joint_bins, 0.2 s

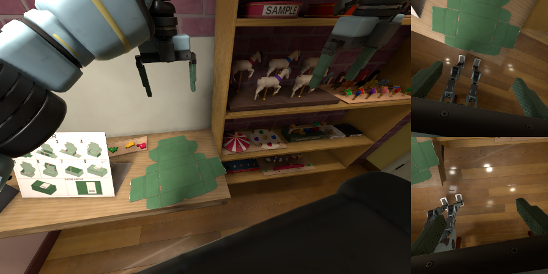R joints 11 132 15 97 130 -94 15, 364 -447 508, 4 -5 -100, 0 -100 5, 110. L joints 121 -11 -70 42 90 -115 55, 506 -49 475, 0 1 -100, 0 -100 -1, 110. Torso joints 498. Base. Camera 120 -25 630, 71 -23 -67, -30 -95 0

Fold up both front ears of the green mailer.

132 118 112 137 127 142 98 255 127 128 128 127 128 128 127 255 129 128 128 128
